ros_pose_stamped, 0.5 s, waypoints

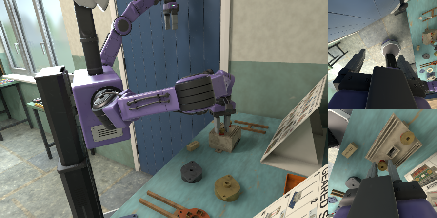R 506 -214 95, 0 0 -100, 99 -13 0, 32. L 508 300 503, 0 0 -100, 0 -100 0, 94. Base. Camera 25 -925 543, 29 88 -37, 94 -34 -8
right_pose: {position: {x: 0.5057, y: -0.2143, z: 0.0952}, orientation: {x: 0.753, y: 0.658, z: 0.001, w: 0.001}}
right_gripper: {position: 0.0320}
left_pose: {position: {x: 0.5083, y: 0.2998, z: 0.5033}, orientation: {x: -1.000, y: 0.000, z: -0.001, w: 0.000}}
left_gripper: {position: 0.0940}
base: {forward: 0.0000, left: 0.0000, turn_left: 0.000}

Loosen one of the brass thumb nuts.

right_pose: {position: {x: 0.5059, y: -0.2141, z: 0.0953}, orientation: {x: 0.996, y: 0.088, z: 0.000, w: 0.002}}
left_pose: {position: {x: 0.5085, y: 0.2999, z: 0.5031}, orientation: {x: -1.000, y: 0.000, z: -0.001, w: 0.000}}
